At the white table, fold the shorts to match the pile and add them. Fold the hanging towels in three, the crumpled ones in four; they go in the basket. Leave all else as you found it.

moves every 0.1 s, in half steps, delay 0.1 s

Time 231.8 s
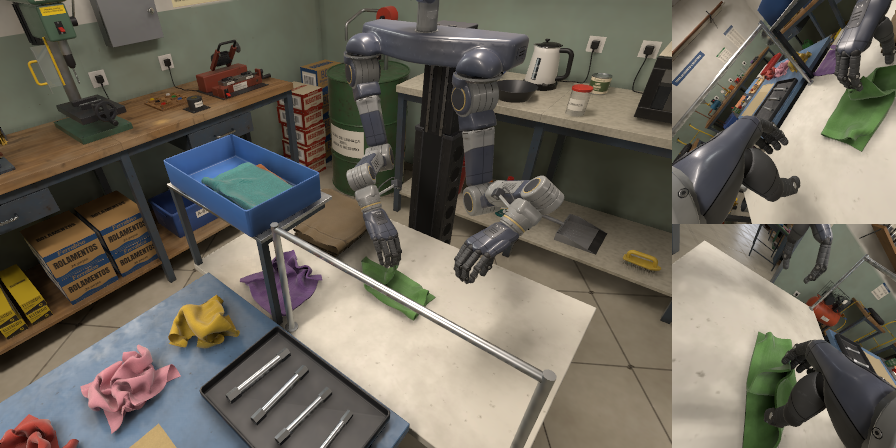C536 R524689471503600492539491408072t515503625i521590625m504590625r488591622l473590609e528661570 L570667425484597484593520529050t515486624i521421625m504420625r488420622l472418610e598664501

R490504537496530499500
R490506537497530500500
R491506536497530500500
R491508536496530499500
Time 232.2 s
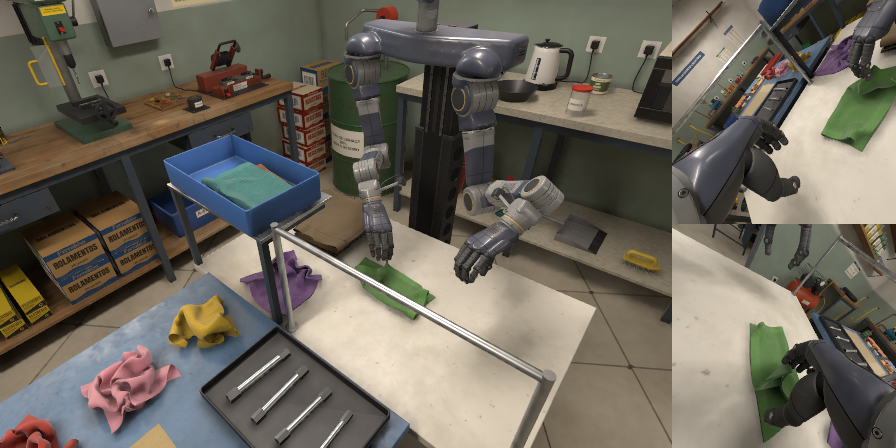C536 R522690479502599489516488402072t515503625i521590625m504590625r488591622l473590609e527665582 L570667425484597484593520529050t515486624i521421625m504420625r488420622l472418610e598663501

R491510536496530499500
R491512536496530499500
R493516534496528499500
R494522533497528500500
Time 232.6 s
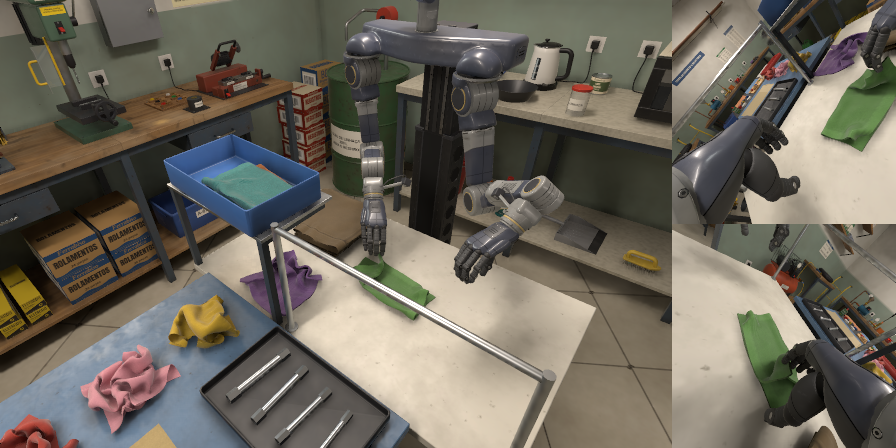C536 R520692486499599485494485401072t515503625i521590625m504590625r488591622l473590609e522668594 L570667425484597484593520529050t515486624i521421625m504420625r488420622l472418610e598663501

R492526531497530500500
R492528529497528500500
R494526525497524500500
R496522519497518500500
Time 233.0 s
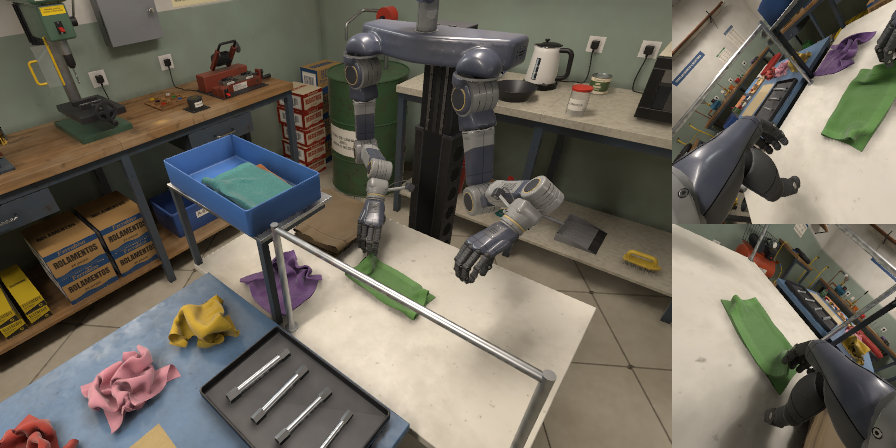C536 R518697492495598483473483405072t515503625i521590625m504590625r488591622l473590609e517668602 L570667425484597484593520529050t515486624i521421625m504420625r488420622l472418610e598663501

R498516513497512500500
hold
R499500504500502500500
hold
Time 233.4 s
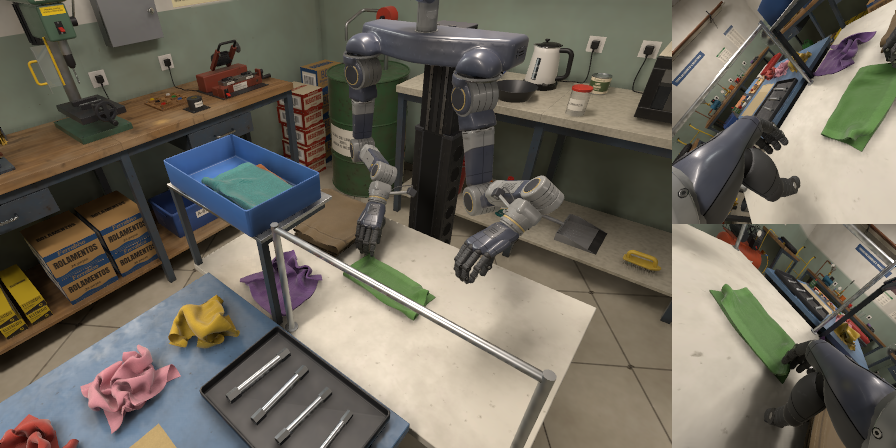C536 R517701495493598482464481409072t515503625i521590625m504590625r488591622l473590609e515668605 L570667425484597484593520529050t515486624i521421625m504420625r488420622l472418610e598663501

hold
hold
Rt500497500i498504501m500490498r500496499
Rt500492500i496509500m501470486r500479493l501487502
Rt500488499i495512499m502460467r501456474l505461494
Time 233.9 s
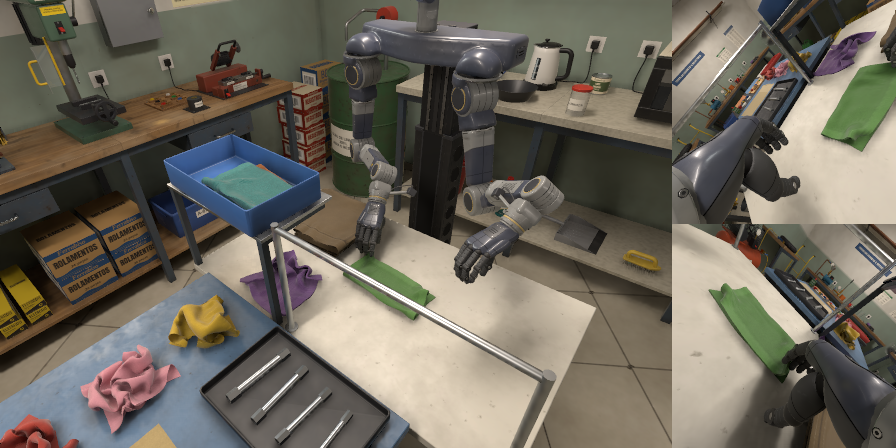C536 R517701495493598482463481409072t515501625i520593626m504583623r488588621l473590609e515668605 L570667425484597484593520529050t515486624i521421625m504420625r488420622l472418610e598663501

Rt500488498i496510498m502467457r502457452l507449470
Rm502484467r500475455l504466453
Rr500495475l501490463
Rm500499494r501500492l500502481
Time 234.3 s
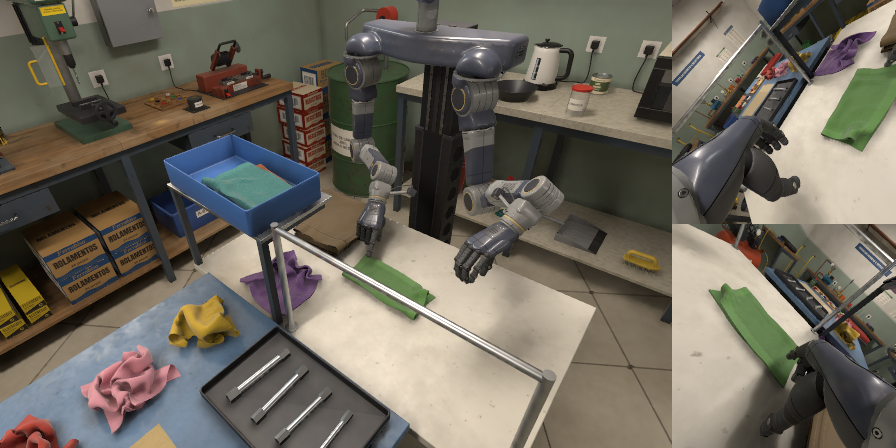C536 R517701495493598482463481409071t515488623i515605624m506544578r489540571l479536571e515668605 L570667425484597484593520529050t515486624i521421625m504420625r488420622l472418610e598663501

Rl500502495
R502494501500498500500r501500498l500501497
R501482496500494500500r500500498l500500498
R500468490503488500500
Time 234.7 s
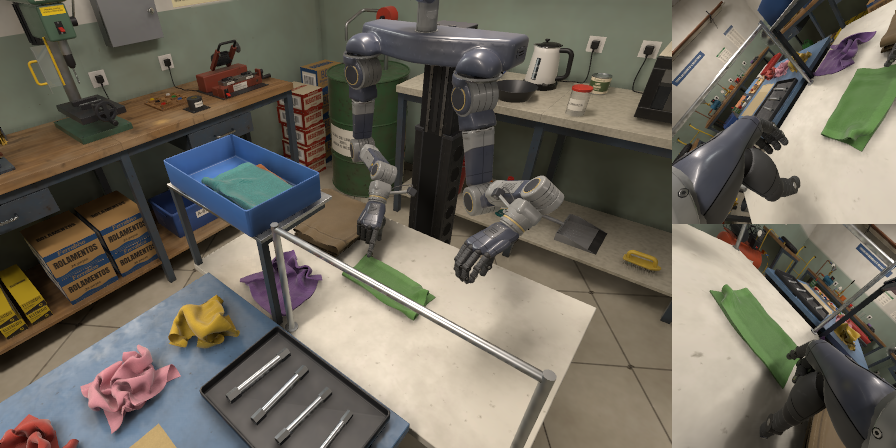C536 R517700495493598483465481408072t515488623i515605624m506543575r490541567l478539561e515668605 L570667425484597484593520529050t515486624i521421625m504420625r488420622l472418610e598663501

R501458486506484499500
R501458481506480499500
R502464477504476498500
R503470475504472498500e535496459
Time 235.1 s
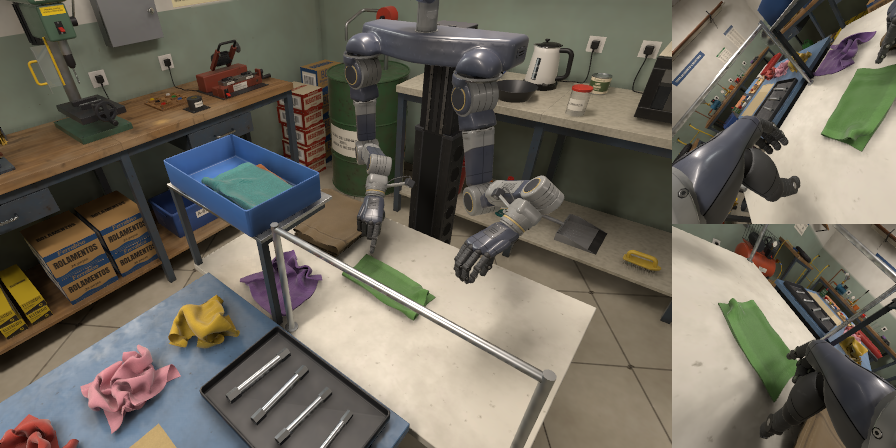C536 R517692491496599485477485404072t515488623i515605624m506543575r490540566l478539560e519668600 L570667425484597484593520529050t515486624i521421625m504420625r488420622l472418610e598663501

R503474475506470499500
R506478475504470501500
R504482471504472501500
R506484472504472501500
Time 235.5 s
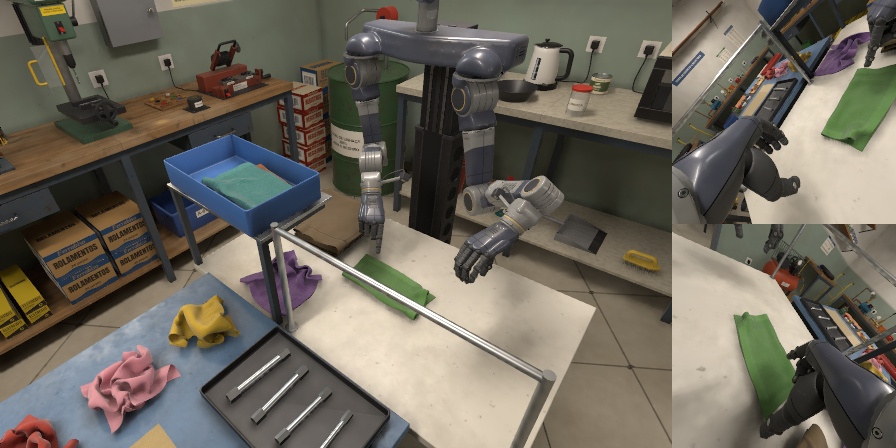C536 R518687485500599489499489401072t515488623i515605624m506543575r490540566l478539560e526667590 L570667425484597484593520529050t515486624i521421625m504420625r488420622l472418610e598664501

R504488474503472500500
R505492476502474501500
R504494481502480501500
R504496488500486500500
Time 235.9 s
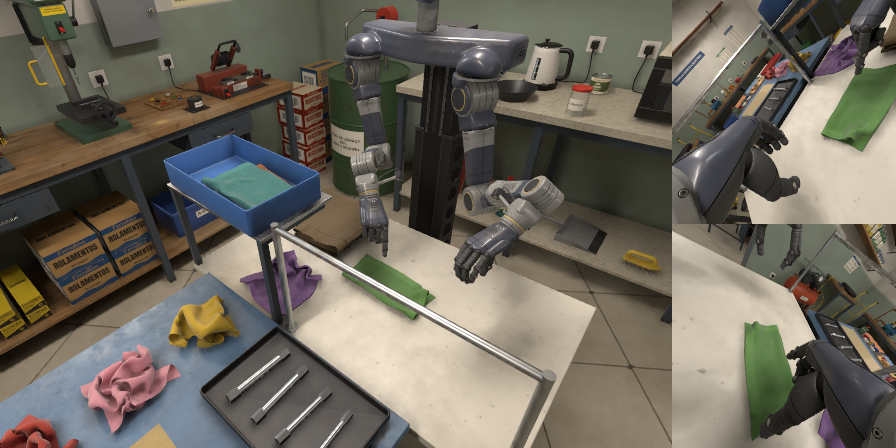C536 R519685478501600491518491402072t515488623i515605624m506543575r490540566l478539560e529664579 L570667425484597484593520529050t515486624i521421625m504420625r488420622l472418610e598664501

hold
hold
hold
hold
Ri501500500m500501508r500499503l501500500
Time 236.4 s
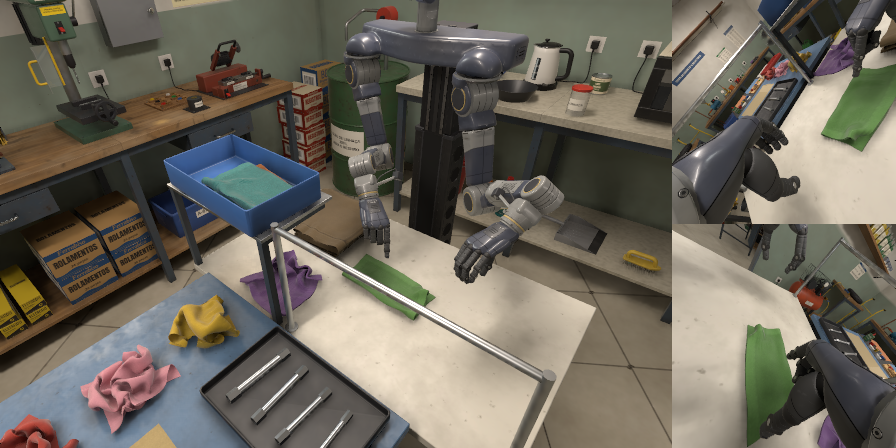C536 R520684477502600491523491403072t515488623i515605624m506543575r490540566l478539560e529663576 L570667425484597484593520529050t515486624i521421625m504420625r488420622l472418610e598664501

Ri503500500m499506526r500498518l501498510
Ri505501500m498532545r498519546l500505533
Rm498553539r497552551l496534547
Ri503503499m499548521r498565532l491562531
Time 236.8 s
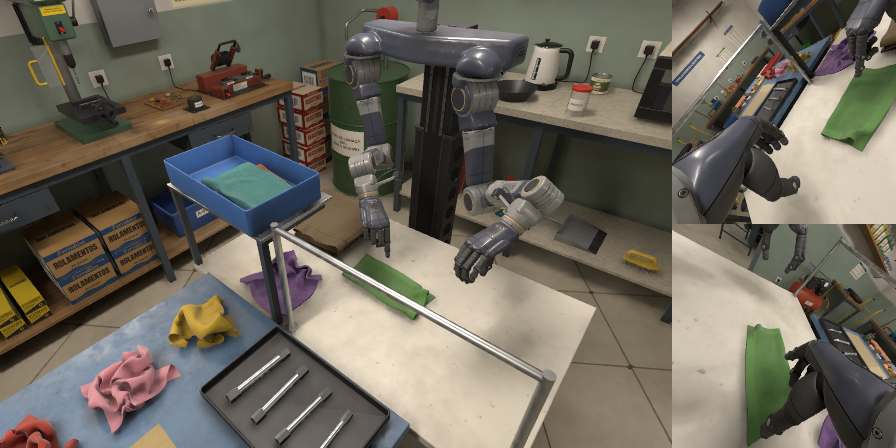C536 R520685477502600491523491403079t515488623i519603625m504561614r489547602l479539585e529663576 L570667425484597484593520529050t515486624i521421625m504420625r488420622l472418610e598664501

Rm500527504r500540510
Rm500515500r501518499l498529495
Rr500508499l501512495
Ri500504499
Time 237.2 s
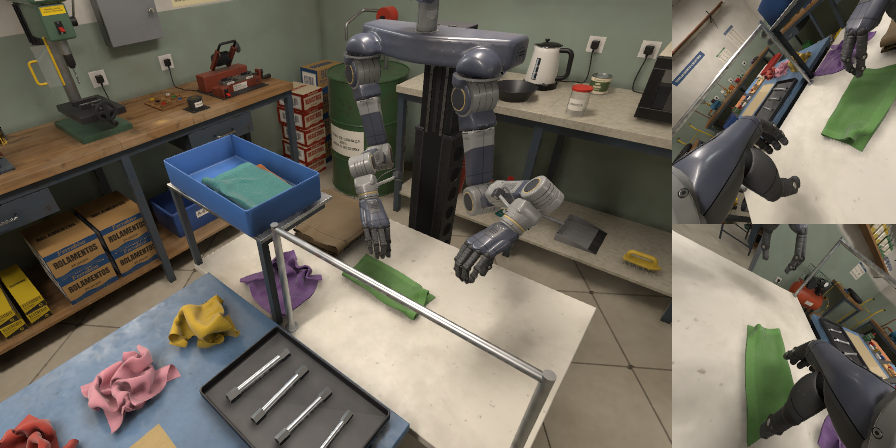C536 R520685477502600491523491403096t515487623i521602625m504603625r488602623l472599605e529663576 L570667425484597484593520529050t515486624i521421625m504420625r488420622l472418610e598664501

Rl500504498
R501500498500498500500t500512502i500495500m500493500r500494499l500496502
R504500491502490501500t500516502i500487501m500488500r500489499l500491504
R506500482503484502500t500513501i500487500m500488500r500489500
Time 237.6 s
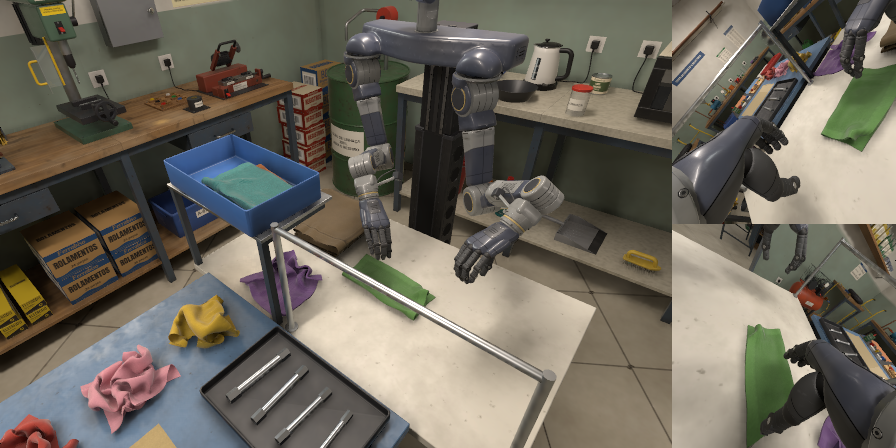C536 R520685477502600492524491403092t515494624i521600625m504601625r488602622l472601604e529663576 L570667425484597484593520529050t515486624i521421625m504420625r488420622l472418610e598664501

R508502471503476502500t500503500i500496500m500495500r500495500l500496502
R512506467504472501500r500495500l500496502
R512508467504470501500t500506500i500497500m500498500
R511512468503470502500t500501500i500499500r500498500
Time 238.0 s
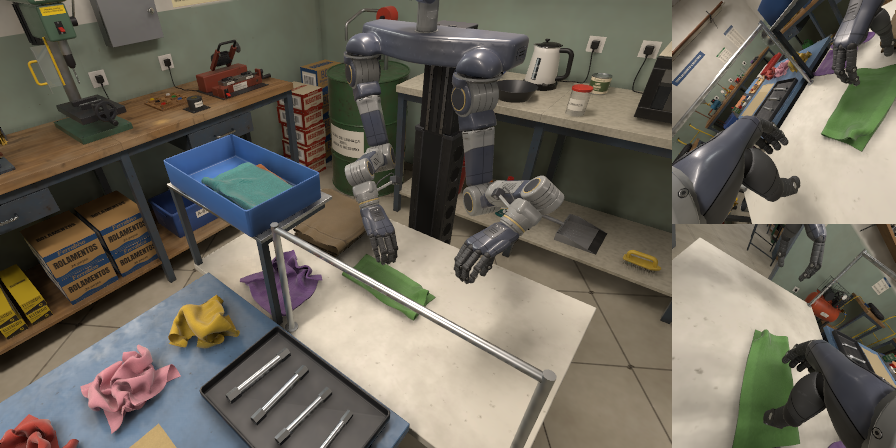C536 R522686470502600496542495409077t515501625i521593626m504593625r488592621l472594607e529659566 L570667425484597484593520529050t515486624i521421625m504420625r488420622l472418610e598664501

R509514470502472501500t500508500i500496500m500497500r500499500
R509516474502474501500t500499500i500501500
R508518479502478501500i500501500
R508522481500480500500i500501500
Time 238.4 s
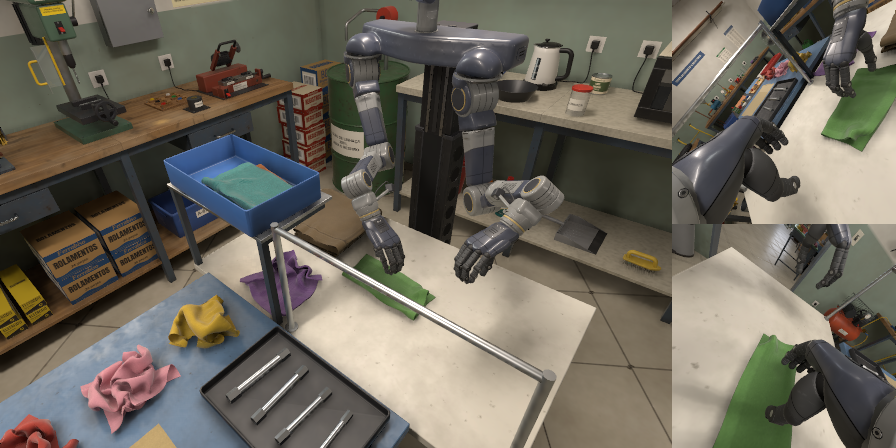C536 R524690463502600498560498420069t515506625i521590625m504591625r488591621l472592608e526653556 L570667425484597484593520529050t515486624i521421625m504420625r488420622l472418610e598664501

R506526485500480500500
R504528488499482502500
R503532492497486500500
R504534495498490499500
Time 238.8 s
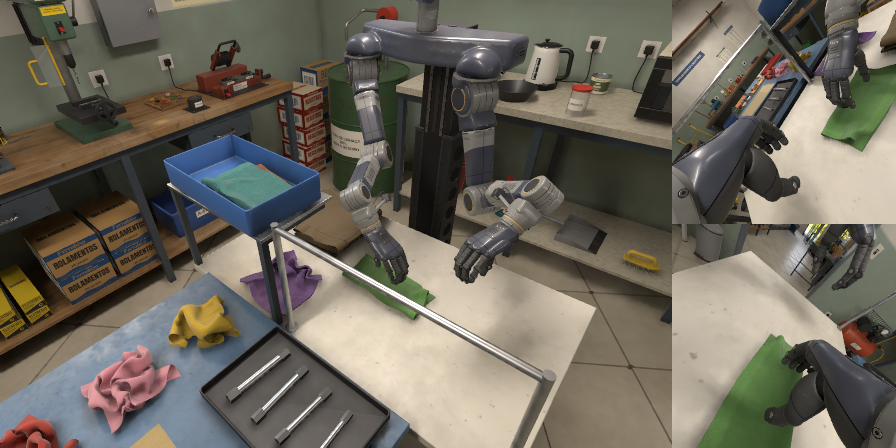C536 R525696459501600499571498429071t515504625i521590625m504590625r488591621l472592608e523649551 L570667425484597484593520529050t515486624i521421625m504420625r488420622l472418610e598664501

R504528498500492500500
R500518500
R500512503500498500500
R500506503
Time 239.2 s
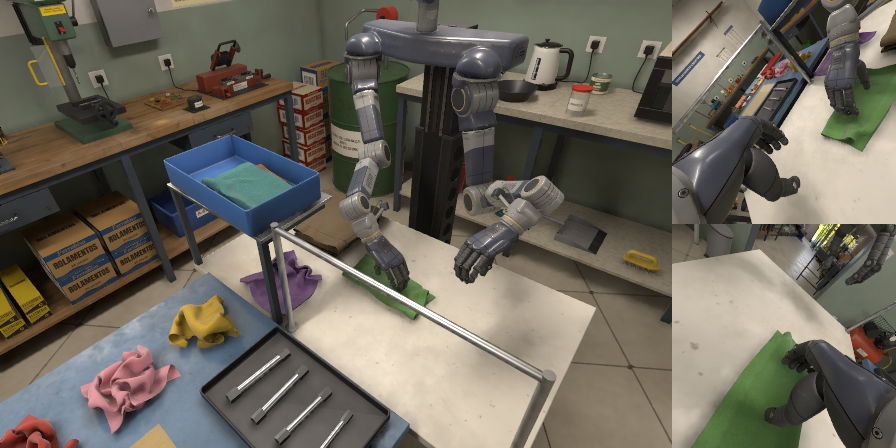C536 R526702459501600499574498433071t515504625i521590625m504590625r488591621l472592608e522648549 L570667425484597484593520529050t515486624i521421625m504420625r488420622l472418610e598664501

R500506503
R500508503
R500510503
R499508502
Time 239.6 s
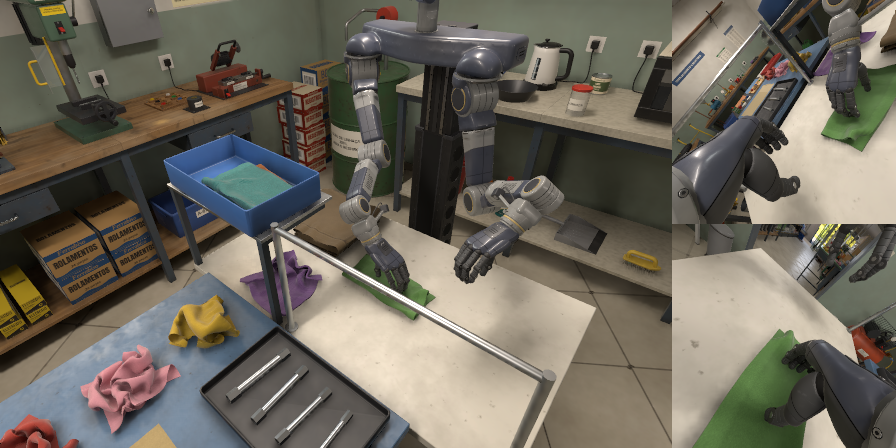C536 R526704459502600499574498433071t515504625i521590625m504590625r488591621l472592608e521647548 L570667425484597484593520529050t515486624i521421625m504420625r488420622l472418610e598664501

R499506502
hold
Rt500499499
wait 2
Rt500499500
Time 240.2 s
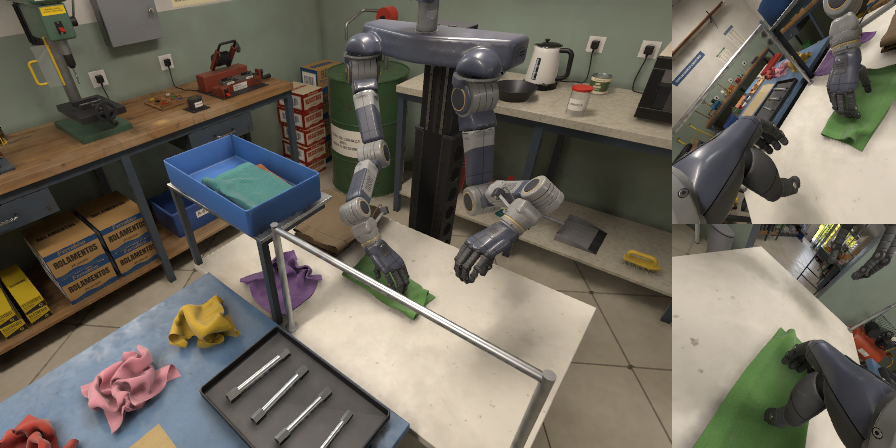C536 R526705458502600499574498433072t515504624i521590625m504590625r488591621l472592608e521647548 L570667425484597484593520529050t515486624i521421625m504420625r488420622l472418610e598664501

R499502504
R499504504
R500504503m501500500
R500506503
R499508504
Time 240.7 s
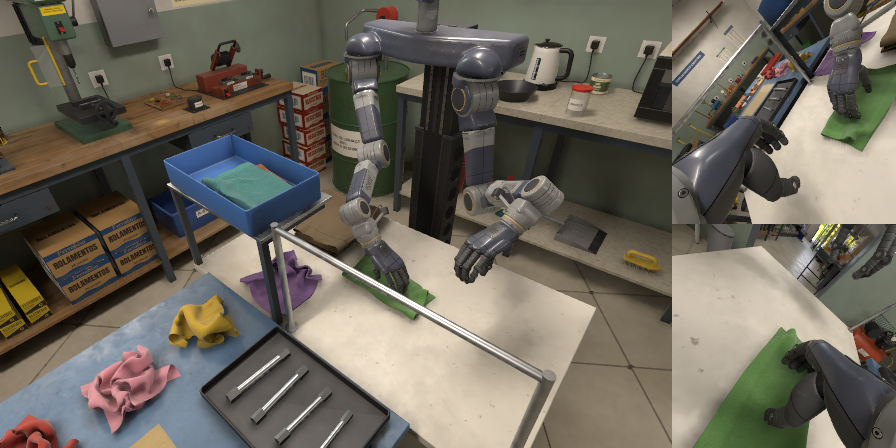C536 R526705458502600499574498433072t515503624i521590625m504590625r488591621l472592608e521647548 L571667425484597484593520529050t515486624i521421625m504420625r488420622l472418610e598664501

hold
hold
Rt500506500i500495500m500495500r500495500l500492501
hold
Rt500507500m500495500r500495500l500493501
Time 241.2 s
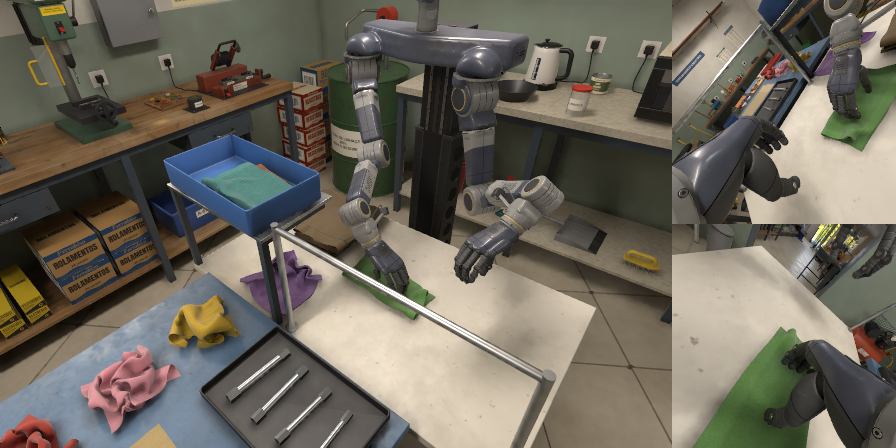C536 R526705458502600499574498433069t515504624i521588625m504588625r488588621l472587609e521647548 L571667425484597484593520529050t515486624i521421625m504420625r488420622l472418610e598664501

Rt500507500i500495500m500495500r500495500l500495500
Ri500495500m500495500r500495500l500495500
Rt500506500i500495500m500495500r500495500l500496500
Rt500506500i500495500m500495500r500495500l500495500
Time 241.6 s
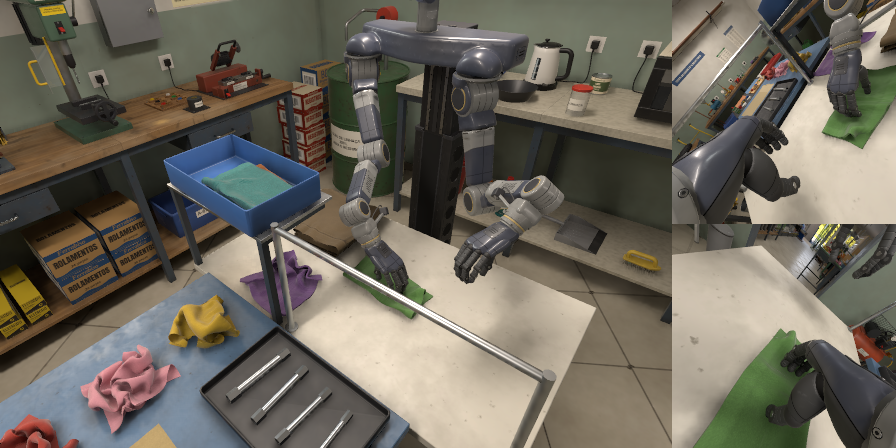C536 R526705458501600499574498433060t515508624i521584625m504583625r488582621l472580609e521647548 L570667425484597484593520529050t515486624i521421625m504420625r488420622l472418610e598664501

Ri500495500m500495500r500495500l500495500
Rt500506500i500495500m500495500r500495500l500495500
Ri500495500m500496500r500495500l500495500
Rt500506500i500495500m500496500r500495500l500495500
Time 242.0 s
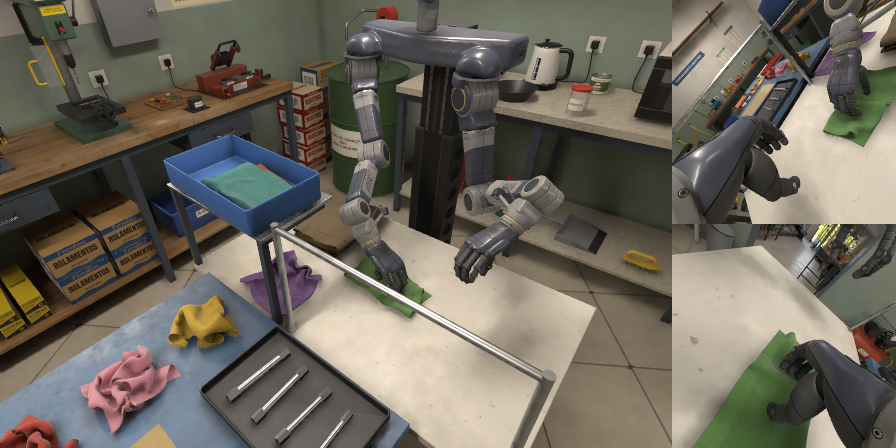C536 R526705458501600498574498433052t515512624i521579625m504578625r488576622l472574609e521647548 L570667425484597484593520529050t515486624i521421625m504420625r488420622l472418610e598664501

Rt500506500i500495500m500496500r500495500l500495500
Ri500495500m500496501r500495500l500495500
Rt500505501i500495500m500496501r500495500l501495500
Rt500505500i500495500m500496500r500495500l501494500
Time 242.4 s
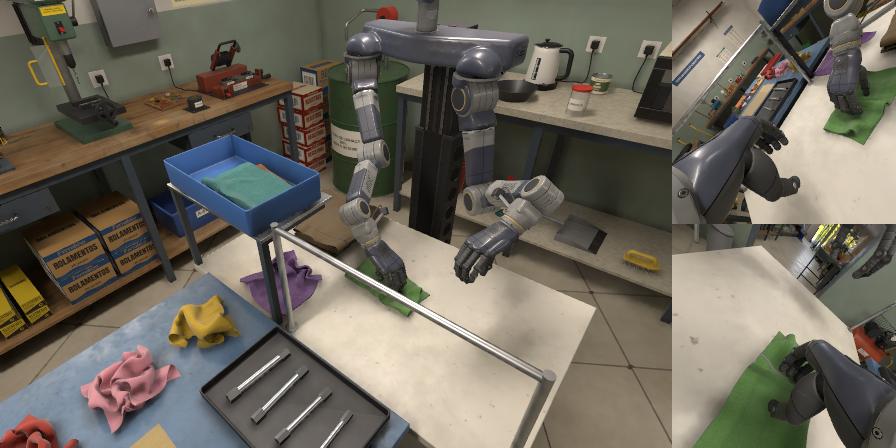C536 R526705458502600498574498433043t515515624i521574625m504573625r488570622l472567609e521647548 L570667425484597484593520529050t515486624i521421625m504420625r488420622l472418610e598664501

Rt500506500i500495500m500495500r500495500l500495500
Rt500507500i500495500m500495500r500495500l500495500
Ri500494500m500495500r500495500l500495500
Rt500506500i500494500m500495500r500495500l500495500
